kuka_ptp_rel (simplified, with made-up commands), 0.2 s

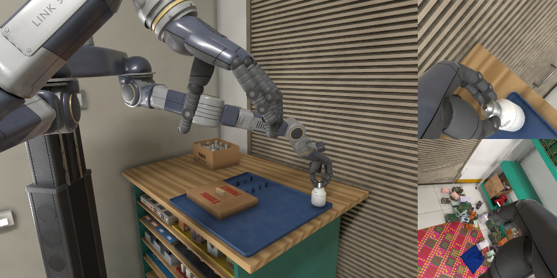R joints 67 94 -48 94 80 -98 23, 482 -345 435, 0 0 -100, 100 0 0, 96, tips 15 -12 123, 21 106 124, 4 106 125, -13 107 122, -28 104 102. L joints -20 79 103 43 -102 -37 16, 713 272 95, 0 0 -100, -83 -56 0, 19, tips 15 -30 124, 24 -64 125, 6 -65 125, -10 -40 61, -21 -39 55. Torso joints 670. Base. Camera 540 -701 510, -22 94 -25, 98 21 -4

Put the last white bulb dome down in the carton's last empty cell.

R: PTP_REL {A1 -0.01, A2 0.16, A3 0.12, A4 -0.14, A5 0.11, A6 -0.10, A7 -0.03}
L: PTP_REL {A1 -1.29, A2 3.78, A3 -0.67, A4 3.04, A5 0.17, A6 -2.75, A7 -2.53}
L: GRIP(4.4)
L: SET_index({index_x -0.2, index_y 1.1, index_z 0.2})
L: SET_ring({ring_x 0.0, ring_y 0.1, ring_z -1.3})
L: SET_little({little_x -0.7, little_y 0.0, little_z -1.0})
SET_torso({t1 -1.2})
